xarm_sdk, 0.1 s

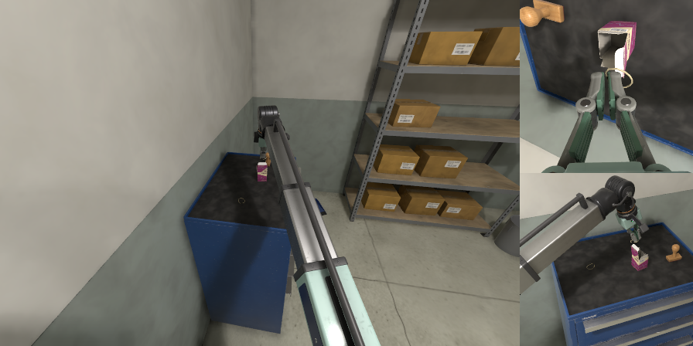R 900 316 1050, 35 13 -93, -91 -17 -37, 4. Base. Camera 43 185 1495, 83 14 -54, 17 -99 0
arm.set_servo_cartesian([899.5, 316.5, 1050.4, -158.1, 3.3, -78.2])
arm.set_gripper_position(32)
base.move(0.0, 0.0, 0.0)

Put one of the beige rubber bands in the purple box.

arm.set_servo_cartesian([901.5, 316.8, 1049.4, -158.6, 3.3, -78.2])
arm.set_gripper_position(42)
base.move(-0.2, 0.0, 0.0)
